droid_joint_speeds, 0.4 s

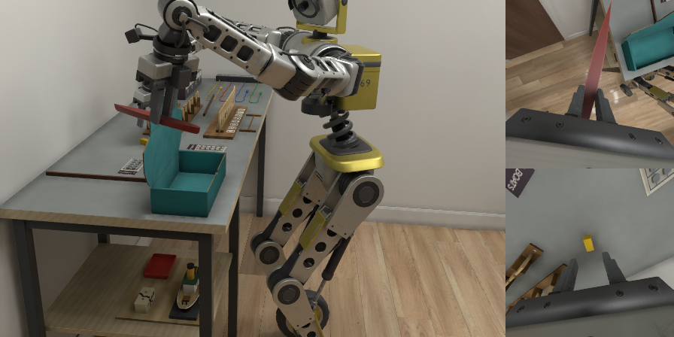R joints 100 49 -116 88 -99 71 -91, 527 -324 866, 18 -19 -97, 73 68 0, 46. L joints 101 50 -58 40 76 -114 -60, 523 479 1111, 16 -20 -97, -78 -62 0, 21. Torso joints 374. Base. Camera 584 1527 1405, -21 -91 -36, -98 22 3

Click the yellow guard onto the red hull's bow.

[-0.30, -0.09, -0.05, -0.17, -0.14, -0.28, 0.04, 0.58, 0.00, 0.01, 0.00, 0.01, 0.00, 0.00, 0.00, 1.00, 0.000, 0.000, 0.000, 0.000]
